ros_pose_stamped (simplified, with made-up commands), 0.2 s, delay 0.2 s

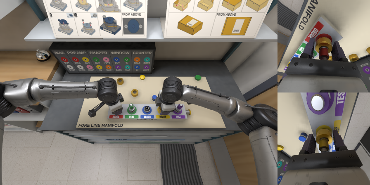R 457 -126 78, 0 0 -100, -99 -10 0, 52. L 456 120 75, 0 0 -100, 87 50 0, 52. Base. Head 0 59. Camera 228 0 604, 52 0 -85, 0 -100 0
right_pose: {position: {x: 0.4569, y: -0.1256, z: 0.0776}, orientation: {x: -0.742, y: 0.671, z: 0.002, w: 0.002}}
right_gripper: {position: 0.0522}
left_pose: {position: {x: 0.4558, y: 0.1196, z: 0.0749}, orientation: {x: 0.500, y: 0.866, z: 0.000, w: 0.001}}
left_gripper: {position: 0.0516}
base: {forward: 0.0000, left: 0.0000, turn_left: 0.000}
head: {pan: 0.001, tilt: 1.024}

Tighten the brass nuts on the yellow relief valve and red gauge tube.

right_pose: {position: {x: 0.4565, y: -0.1256, z: 0.0776}, orientation: {x: -0.887, y: 0.461, z: 0.002, w: 0.001}}
left_pose: {position: {x: 0.4557, y: 0.1196, z: 0.0758}, orientation: {x: 0.267, y: 0.964, z: 0.000, w: 0.001}}
base: {forward: 0.0000, left: 0.0002, turn_left: 0.000}
head: {pan: 0.000, tilt: 1.024}
